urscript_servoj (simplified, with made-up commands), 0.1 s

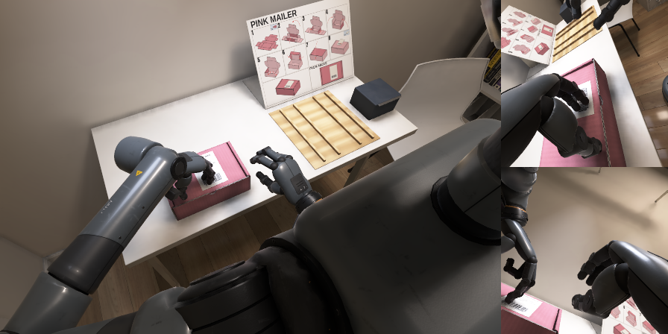R joints -31 20 -54 138 81 35 -90, 386 15 942, 85 23 -47, 50 -5 87, 26, tips 17 26 123, 25 68 125, 6 68 124, -13 40 67. L joints 20 68 -36 128 74 -59 -21, 455 167 874, 0 8 -100, -31 95 8, 60, tips 17 -8 124, 27 -85 125, 6 -85 125, -13 -40 67. Torso joints 660. Base. Camera 42 225 1501, 52 -28 -81, -48 -88 0
right: servoj([-0.5405, 0.3551, -0.9409, 2.4004, 1.4188, 0.6062, -1.5731])
right: rq_move(187)
right: set_thumb([0.017, 0.026, 0.123])
right: set_index([0.025, 0.068, 0.125])
right: set_middle([0.006, 0.068, 0.124])
right: set_ring([-0.013, 0.040, 0.067])
left: servoj([0.3468, 1.1839, -0.6317, 2.2283, 1.2994, -1.0310, -0.3723])
left: rq_move(95)
left: set_thumb([0.017, -0.008, 0.124])
left: set_index([0.027, -0.085, 0.125])
left: set_middle([0.006, -0.085, 0.125])
left: set_ring([-0.013, -0.040, 0.067])
set_torso([0.660])
set_base([0.000, 0.000, 0.0000])

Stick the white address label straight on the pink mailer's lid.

right: servoj([-0.5397, 0.3527, -0.9391, 2.3986, 1.4219, 0.6047, -1.5753])
left: servoj([0.3465, 1.1691, -0.6474, 2.2104, 1.2885, -1.0255, -0.3817])
left: set_thumb([0.017, -0.008, 0.123])
left: set_index([0.027, -0.086, 0.125])
left: set_middle([0.006, -0.086, 0.124])
left: set_ring([-0.013, -0.040, 0.066])
set_base([0.000, 0.000, -0.0002])
